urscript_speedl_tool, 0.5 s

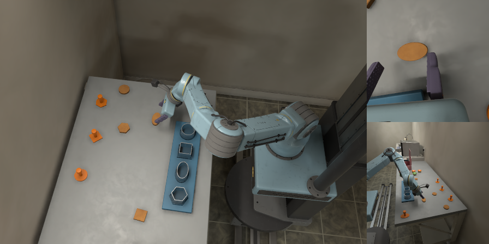R -17 1211 818, -52 84 10, 17 -2 99, 72. Base. Camera 1276, 5 85 52, 100 -6 0

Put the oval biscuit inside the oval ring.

speedl(in_tool([-0.006, -0.004, 0.054, 0.00, 0.00, -0.01]), a=5)
rq_move(0)
set_base([0.000, 0.000, 0.000])
